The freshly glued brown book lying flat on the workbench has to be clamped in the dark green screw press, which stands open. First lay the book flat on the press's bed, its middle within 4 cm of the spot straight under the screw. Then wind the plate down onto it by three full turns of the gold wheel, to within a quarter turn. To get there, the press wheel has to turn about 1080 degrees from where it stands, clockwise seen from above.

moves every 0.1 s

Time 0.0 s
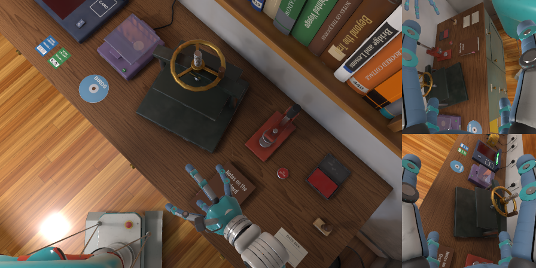C577 R497692264438546564577521560126t500427623i572500623m500572623r428500623e538733202 L377661271579554470471490405126t500573623i573500623m500427623r427500623e294688268

R500499499 L500499499
Rt500497499i503500499m500503499r497500499
Rt500488494i513500494m500513494r487500494
Rt500477485i524500485m500524485r476500485
Rt500473479i528500479m500528479r472500479
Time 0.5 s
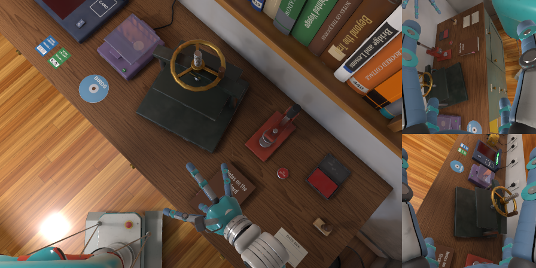C577 R497692264438546564577521560126t500412615i588500615m500588615r412500615e538733202 L377661271579554470471490405126t500573623i573500623m500427623r427500623e294688268

Rt500478481i522500480m500522480r478500480
hold
hold
hold
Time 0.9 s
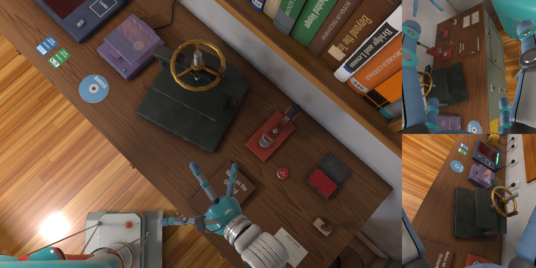C577 R497692264438546564577521560126t500396601i604500601m500604601r396500601e538733202 L377661271579554470471490405126t500573623i573500623m500427623r427500623e294689268

hold
R500496499 L500496499
R500490499e498496510 L500490499e506497504
R500482499e497490515 L500482499e509491506
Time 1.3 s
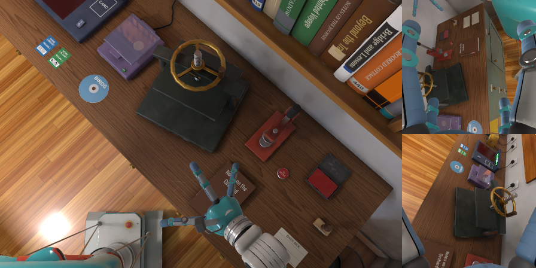C577 R497689264438546564577521560126t500396600i604500600m500604600r396500600e538732203 L377658271579554470471490405126t500573623i573500623m500427623r427500623e295688269

R500476500e497483515 L500475500e509485505
R500473499e498479512 L500473499e508481503
R500474499e499479509 L500474498e506481503
R500476499e498481507 L500476498e505482502
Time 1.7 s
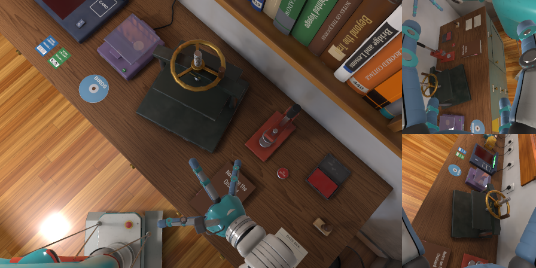C577 R497678264438546564577521560126t500396600i604500600m500604600r396500600e537723208 L377648271579554470471490405126t500573623i573500623m500427623r427500623e298680270

R500479499e498482507 L500478500e504483502
R500480500e498484507 L500480500e503484502
R500483500e497487507 L500483499e502487503
R500489499e497493506 L500490499e501493503
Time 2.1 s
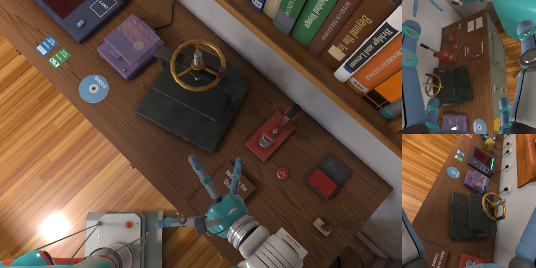C577 R497671264438546564577521560126t500395600i604500600m500604600r396500600e536716212 L377640271579554470471490405126t500573623i573500623m500427623r427500623e300673271

Re498499504 L500496499e501499502
R499499499
hold
R500498499
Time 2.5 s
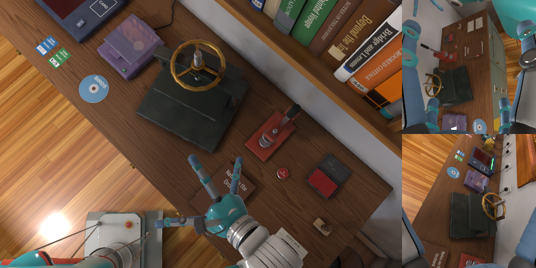C577 R497671264438546564577520560126t500395599i604500600m500604600r396500600e536716213 L377640271579554470471490405126t500573623i573500623m500427623r427500623e300673272

hold
Re502498493
Re505495480
Re506492473
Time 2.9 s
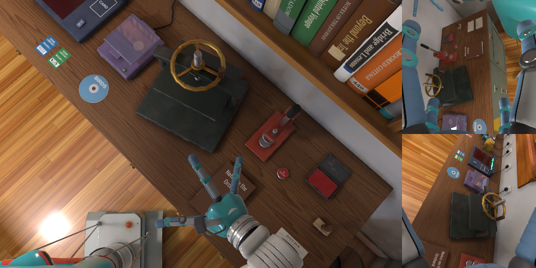C577 R497671264438546563577521560126t500395599i604500600m500604600r396500600e537715209 L377640271579554470471490405126t500573623i573500623m500427623r427500623e300673272

R500498498e505490474
Re504489475
Re503488475
Re503487474
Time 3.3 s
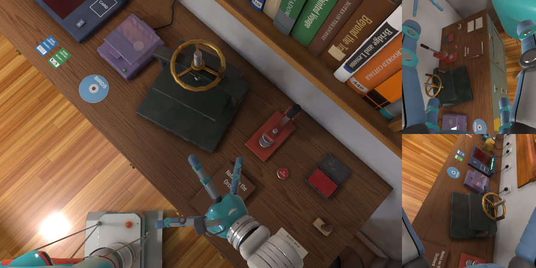C577 R497671264438546563577521560126t500395599i604500600m500604600r396500600e538710198 L377640271579554470471490405126t500573623i573500623m500427623r427500623e300673272

Re502488475
Re501487478
Re500486480
Re499485480
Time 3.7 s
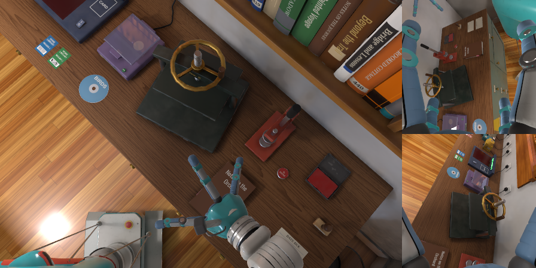C577 R497671264438546563577521560126t500395599i604500600m500604600r396500600e539704188 L377640271579554470471490405126t500573623i573500623m500427623r427500623e300673272

Re499487482
Re499487482
Re498485483
Rt500501501i498500502m500498502r502500502e497485484 Le499498500
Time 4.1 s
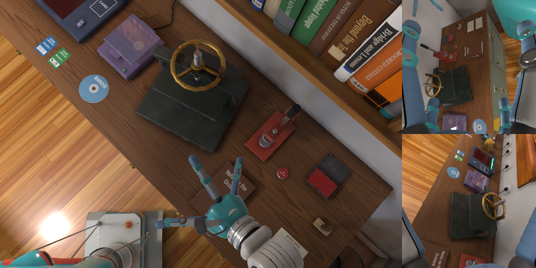C577 R497670264438546564577521560126t500395599i604500600m500604600r396500600e538698180 L377640271579554470471490405126t500573623i573500623m500427623r427500623e300673272

R501506500500502502500t500510509i489500510m500489510r511500510
R504517500499506506500t500511510i488500510m500488510r512500510e496511482
R508530501498511511500t500508506i493500506m500493506r507500506
R512543502498515516500t500499497i499500500m500499500r501500500
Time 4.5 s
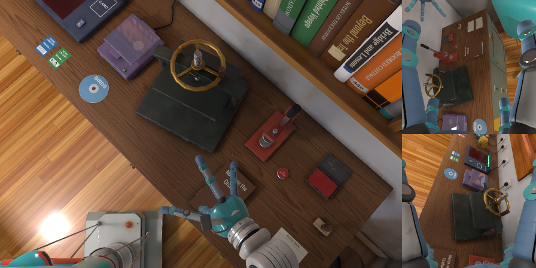C577 R499680265441540570580531550126t500408612i591500613m500591613r409500613e536701172 L377640271579554470471490405126t500573623i573500623m500427623r427500623e300672272

R514552503498518519500t500498496i502500497m500502497r498500497e483539464
R514558503497519521500t500505502i514500486m500514486r486500486e478537461
R514561503496520522500t500500501i506500495m500506495r494500495e475533462
R515560504497521522500t500502502i512500488m500512488r488500488e474528468
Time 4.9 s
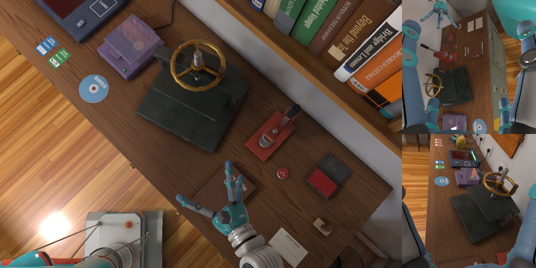C577 R506705267452526584577559525126t500409611i596500608m500596609r404500609e528717157 L377640271579554470471490405126t500573623i573500623m500427623r427500623e300672272

R515561504497521522500t500503502i499500500m500500499r500500499e475524473
R514561504496521522500t500504502i495500503m500495503r505500503
R514560504496521522500i495500504m500494504r506500504
R515559504497521521500i499500500m500498500r502500500
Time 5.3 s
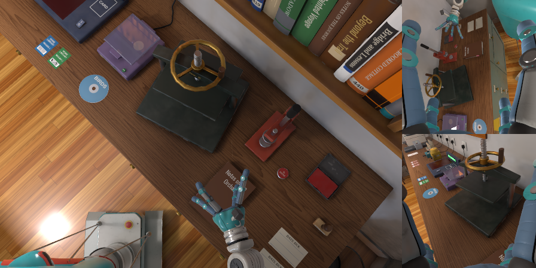C577 R512731269474518595557582500126t500412613i591500613m500591613r409500613e518726148 L377640271579554470471490405126t500573623i573500623m500427623r427500623e300672272

R514559503496521521500i502500497m500502497r498500497
R513558504496521522500i503500496m500503496r497500496
R509548503495518519500i503500496m500503496r497500496e528463514
R505537500495515515500t500511506i501500500m500501500r499500500
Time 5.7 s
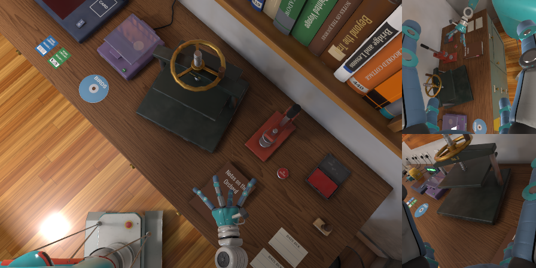C577 R517754271495520598528594482126t500413613i590500614m500590614r410500614e520724149 L377640271579554470471490405126t500573623i573500623m500427623r427500623e300672272

R504532497494515512500t500500501i514500486m500514486r486500486
R501531495491517513500t500498499i505500494m500506494r494500494
R497532493487519515500i498500500m500498500r502500500
R493531489484521515500i496500502m500496502r504500502
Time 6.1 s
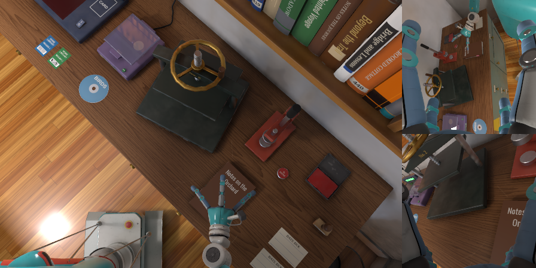C577 R517769268515536592501593463126t500413614i592500612m500592612r408500612e531711160 L377640271579554470471490405126t500573623i573500623m500427623r427500623e300672272

R489526486481521514500i499500499m500499499r501500499
R485522484479520513500
R484520482478520513500m500504496r496500496
R485520482478520513500m500504496r496500496e504512522
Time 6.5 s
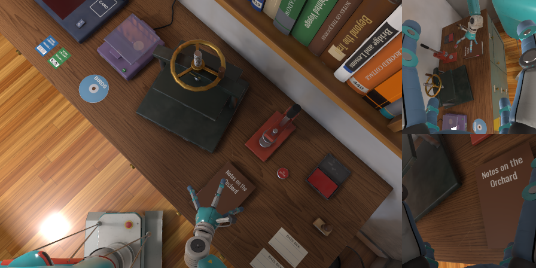C577 R512780260530566569470575441126t500412613i590500614m500590614r410500614e536708174 L377640271579554470471490405126t500573623i573500623m500427623r427500623e300672272

R485520482478520513500t500509505i504500497m500504497r496500497e501520518
R484519483479518513500t500524510i484500509m500485509r515500509e499522518
R486517485481516511500t500499499i507500493m500507493r493500493
R489513488485513509500i500500497m500501497r499500497
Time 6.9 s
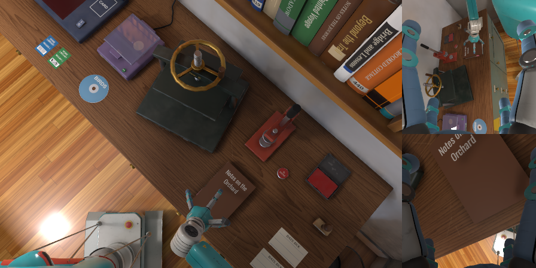C577 R505789253531587539444549434126t500423619i587500616m500587616r413500616e536717181 L377640271579554470471490405126t500573623i573500623m500427623r427500623e300672272

R492509491489510507500t500490496i497500500m500497500r503500500
R496505494493506504500t500495498i498500501m500497501r503500501
R498501497t500497498i499500500m500499500r501500500
Rt500497498i502500498
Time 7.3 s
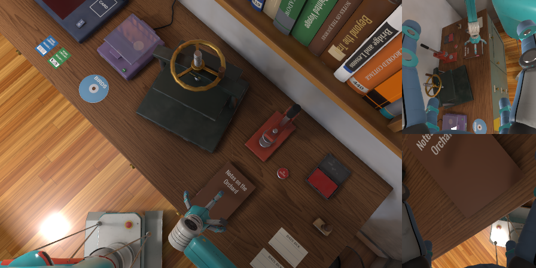C577 R504791251529591529437541434126t500413614i586500615m500586614r414500615e535721184 L377640271579554470471490405126t500573623i573500623m500427623r427500623e300672272

hold
hold
Ri501500500
hold
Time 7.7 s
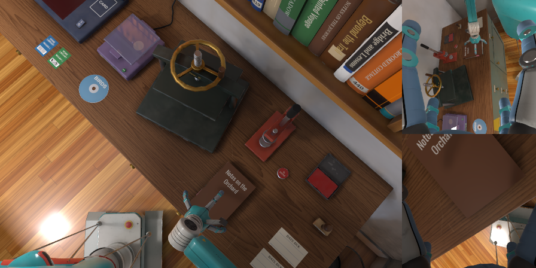C577 R504791251529591529437541434126t500412613i588500613m500588613r412500613e535721184 L377640271579554470471490405126t500573623i573500623m500427623r427500623e300672272

R501498499
hold
hold
R500500500
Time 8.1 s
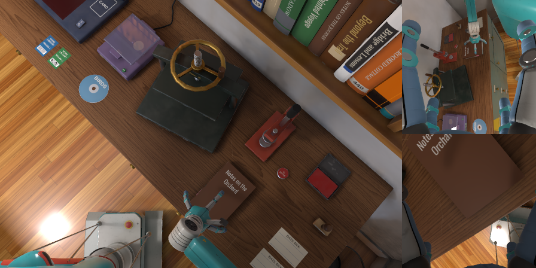C577 R504791251529591529437541434126t500412613i588500614m500588613r412500613e535720184 L377640271579554470471490405126t500573623i573500623m500427623r427500623e300672272

R501508499498500502500
R503517499496500505500
R505527499493500507500
R505534498492500508500
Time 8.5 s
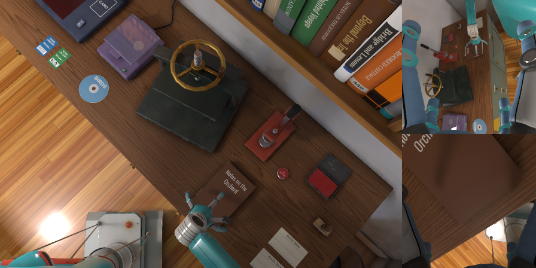C577 R505800250522595522434531432126t500412613i588500614m500588613r412500613e535722184 L377640271579554470471490405126t500573623i573500623m500427623r427500623e300672272

R504533499494500506500
R504528500496500503500t500505503i495500503m500496503r504500503e493518501
R503523501t500512508i487500508m500488508r512500508
R502518501500500501500t500512508
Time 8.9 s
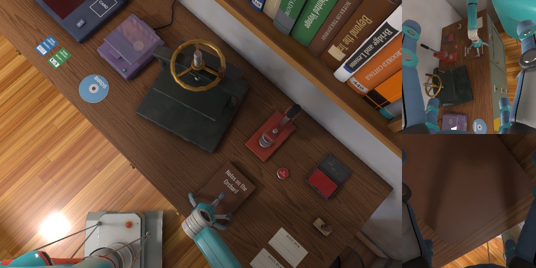C577 R506811250518597517433525430126t500416616i584500616m500585616r416500616e532729185 L377640271579554470471490405126t500573623i573500623m500427623r427500623e300672272

R501510500t500511507i489500507m500489507r511500507
Rt500509503i489500504m500489504r511500504
Rt500507501i498500500m500493502r501500500
Rt500504501i486500505m500486505r514500505
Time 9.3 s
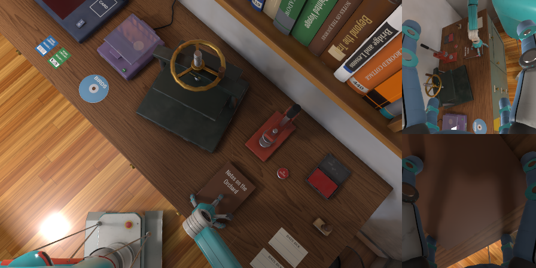C577 R506814250517597517432524430126t500430623i576500621m500576621r423500620e532730185 L377640271579554470471490405126t500573623i573500623m500427623r427500623e300672272

Rt500516504i464500507m500465507r536500508
Rt500532504i441500502m500441502r560500503
Rt500535502i435500498m500435499r565500499
R502500501t500528500i438500499m500439499r562500500
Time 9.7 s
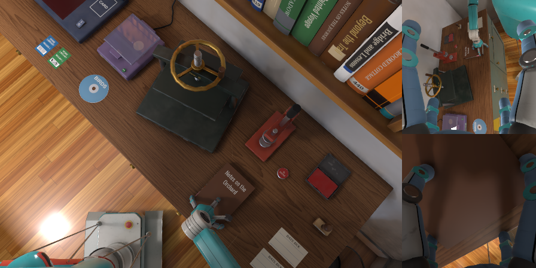C577 R505813249517597518433524430115t500442626i573500622m500570623r426500622e532730185 L377640270579554470471490405126t500573623i573500623m500427623r427500623e300672272

R499500498t500522501i444500501m500446500r557500502
R495501494t500516501i450500503m500454501r550500504
R487502486t500510501i457500505m500464502r543500506
R479502478t500505500i465500505m500476501r536500506
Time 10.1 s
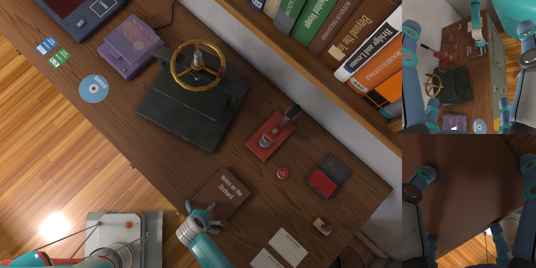C577 R501813245518597518433525430091t500443627i573500622m500548628r425500621e531731182 L377640271579554470471490405126t500573623i573500623m500427623r427500623e300672272

R473501471t500500499i471500506m500491501r530500507
R469501467t500497499i475500506m500505500r526500506
R472500470t500492499i483500506m500517500r518500506
R480500478t500489498i488500504m500520498r513500505
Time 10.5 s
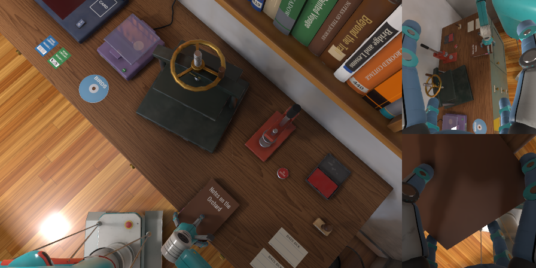C577 R490813234517597518433525431097t500439625i575500622m500549628r425500621e527734176 L377640271579554470471490405126t500573623i573500623m500427623r427500623e300672272

R489500487t500488497i491500503m500519497r509500504
Rt500496499i485500505m500507499r516500505
Rt500506502i475500506m500491501r526500507
Rt500516503i465500506m500476501r536500507
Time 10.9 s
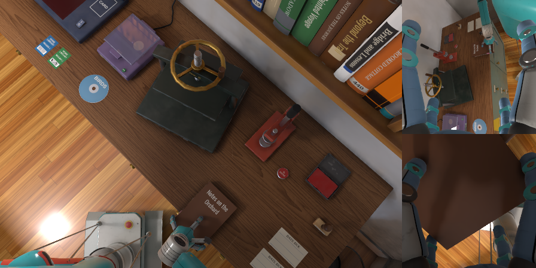C577 R488813232517597518433525430108t500435625i574500622m500556627r424500621e527735174 L377640271579554470471490405126t500573623i573500623m500427623r427500623e300672272

Rt500522503i453500505m500466499r547500505
Rt500516502i456500505m500475499r545500506
Rt500511501i458500505m500488499r543500506
Rt500501500i471500506m500508501r530500506
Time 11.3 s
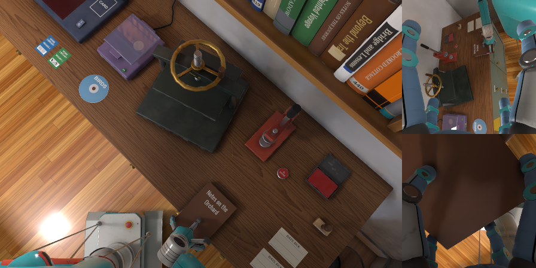C577 R488813232518597519433526431078t500443627i574500622m500535627r425500621e527735174 L377640271579554470471490405126t500573623i573500623m500427623r427500623e300672272

Rt500483495i495500501m500533496r506500502
Rt500474491i510500495m500549489r491500495
Rt500473489i512500493m500543487r489500493
Rt500482491i513500492r489500493
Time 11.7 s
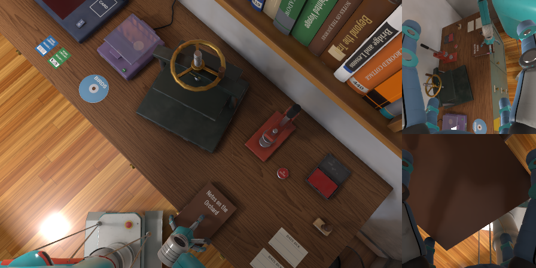C577 R488814231517597518433525430126t500418618i582500617m500578619r417500617e526735174 L377640271579554470471490405126t500573623i573500623m500427623r427500623e300672272

Rt500492496i507500496r494500496
R500499500i502500498r498500499
Rt500501500i499500500m500502499
hold
hold
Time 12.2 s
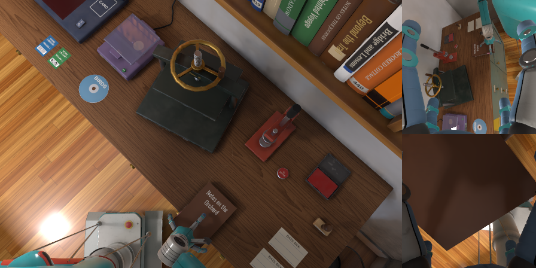C577 R488814232517597518433524430126t500414615i585500615m500586615r414500615e526735174 L377640271579554470471490405126t500573623i573500623m500427623r427500623e300672272

Rr501500500
R499499499500500499500
R495499494501499497500
R489499489502497494500
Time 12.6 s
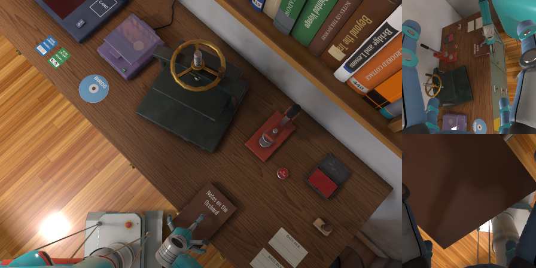C577 R487814230520596519434527430126t500414615i585500615m500586615r415500615e526736174 L377640271579554470471490405126t500573623i573500623m500427623r427500623e300672272

R482500481502495490500e483519486
R478500477503493486500t500504503i498500502m500495503r502500502e477524483
R482499482504492485500t500512508i490500507m500487508r510500507e478522486
R489500489505492484500e482518492
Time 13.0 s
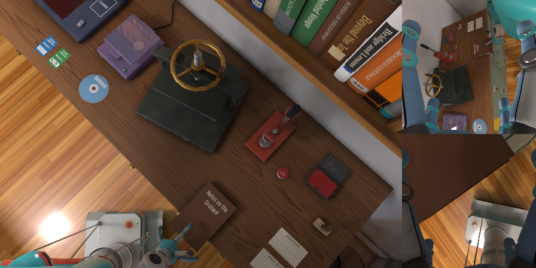C577 R479814223536590526449542425126t500421620i581500618m500580619r419500618e518745168 L377640271579554470471490405126t500573623i573500623m500427623r427500623e300672272

R495501495505492484500t500512506i489500507m500488506r512500507
R498500498505492484500t500510502i489500504m500488503r512500504
R499500499505492484500i488500502m500489501r512500502
R499501499505492484500i489500501m500488500r512500501
